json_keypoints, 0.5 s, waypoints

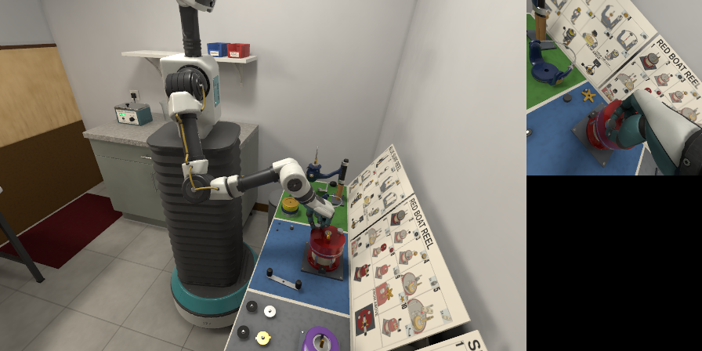R 483 -352 135, 0 0 -100, 99 11 0, 6, tips 14 32 124, 15 62 126, 7 44 69, -10 40 61, -21 40 55. Base. Camera 334 -1015 712, -6 86 -51, 100 8 2
{"arm": {"points": [482.8, -352.0, 255.1, 469.6, -352.9, 135.1, 495.7, -350.1, 135.1], "thumb": [14.2, 31.6, 124.2], "index": [15.3, 61.5, 125.5], "middle": [6.6, 44.3, 68.7], "ring": [-9.6, 40.1, 60.9], "little": [-20.7, 39.5, 55.2]}, "base": [0.0, 0.0, 0.000]}

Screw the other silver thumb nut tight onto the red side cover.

{"arm": {"points": [482.0, -350.3, 256.4, 476.5, -342.2, 136.4, 487.8, -358.7, 136.4], "thumb": [17.1, 47.8, 119.1], "index": [18.4, 42.8, 119.1], "middle": [6.7, 44.3, 64.9], "ring": [-9.6, 41.0, 57.1], "little": [-21.0, 40.5, 52.6]}, "base": [-0.1, 0.0, 0.000]}
